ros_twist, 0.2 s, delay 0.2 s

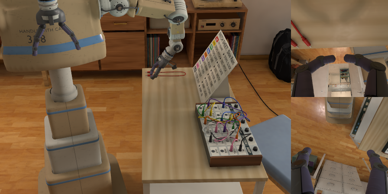R 284 11 1239, 0 0 -100, 0 100 0, 126, tips 0 -74 146, 0 74 147. L -154 484 794, -15 -56 -82, 96 -27 0, 17, tips 0 17 130, 0 -16 131. Base. Camera 1353 28 1732, -79 22 -57, 28 96 -2

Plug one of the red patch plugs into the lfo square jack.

right_twist: {linear: {x: 0.002, y: -0.001, z: -0.001}, angular: {x: 0.00, y: 0.00, z: 0.00}}
right_gripper: {position: 0.126}
right_thumb: {thumb_x: 0.000, thumb_y: 0.000, thumb_z: 0.000}
right_index: {index_x: 0.000, index_y: 0.000, index_z: 0.000}
left_twist: {linear: {x: -0.003, y: 0.000, z: -0.001}, angular: {x: -0.02, y: 0.00, z: 0.00}}
left_gripper: {position: 0.017}
left_thumb: {thumb_x: 0.000, thumb_y: 0.000, thumb_z: 0.000}
left_index: {index_x: 0.000, index_y: 0.000, index_z: 0.000}
cmd_vel: {linear: {x: 0.000, y: 0.000}, angular: {z: 0.00}}
